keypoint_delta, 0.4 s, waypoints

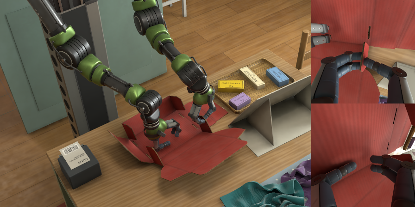R -19 1276 1161, 53 80 26, 60 -58 55, 28, tips 0 -23 129, 12 23 130, -12 23 131. L 99 1228 1203, -7 96 -25, 80 20 56, 0, tips 0 8 129, 12 -7 131, -12 -7 130. Base. Camera 1293, -5 68 73, 100 7 0

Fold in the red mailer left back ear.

R498511500493509493513486512t500483507i500499500m500500499 L492503512498500502499500501t500490493i500508493m500506497 B500500500
